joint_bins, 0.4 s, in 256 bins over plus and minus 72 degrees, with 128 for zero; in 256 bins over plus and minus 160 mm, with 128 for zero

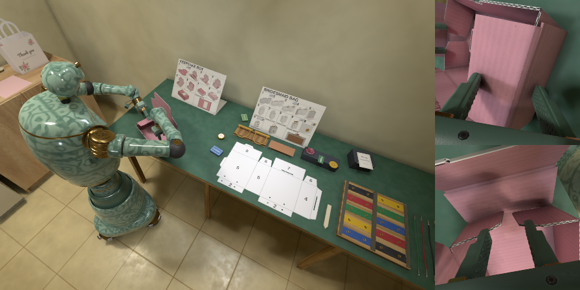R joints 79 46 -86 119 108 -107 27, 405 -177 79, -1 1 -100, -98 18 1, 43. L joints 61 39 -70 99 117 -68 53, 446 43 75, -12 -72 -68, 11 67 -73, 66. Torso joints 305. Base. Camera -58 -972 1109, 49 38 -78, 65 -76 3

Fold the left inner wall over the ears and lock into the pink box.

127 128 128 128 126 129 128 83 128 128 128 128 128 128 128 153 128 128 128 128
